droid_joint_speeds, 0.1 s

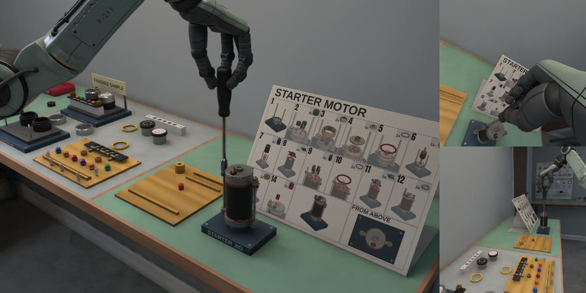R joints -4 30 104 23 -103 -28, 663 136 331, 0 0 -100, 73 69 0, 16, tips 18 47 147, 28 76 152, 7 88 150, -16 63 144. Torso joints 829. Base. Camera 764 -689 580, -10 90 -42, 99 11 -1

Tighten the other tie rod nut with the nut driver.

[0.00, 0.00, 0.00, 0.00, 0.00, 0.00, 1.00, 0.007, 0.032, -0.011, 0.000, 0.000, 0.000, 0.000, 0.000, 0.000, 0.000, 0.000, 0.000, 0.000, 0.000, 0.000, 0.00]
